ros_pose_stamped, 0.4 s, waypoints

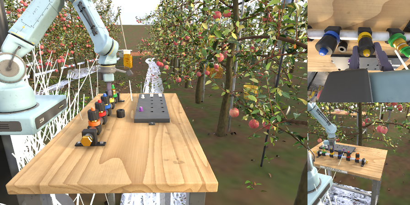R 455 31 941, 0 0 -100, -25 97 0, 33. Camera 638 -800 1155, 1 95 -30, 100 -1 0
pose: {position: {x: 0.4547, y: 0.0314, z: 0.9408}, orientation: {x: -0.127, y: 0.992, z: 0.001, w: 0.000}}
gripper: {position: 0.0326}

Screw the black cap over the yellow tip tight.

pose: {position: {x: 0.4546, y: 0.0311, z: 0.9408}, orientation: {x: -0.124, y: 0.992, z: 0.000, w: 0.000}}
gripper: {position: 0.0438}
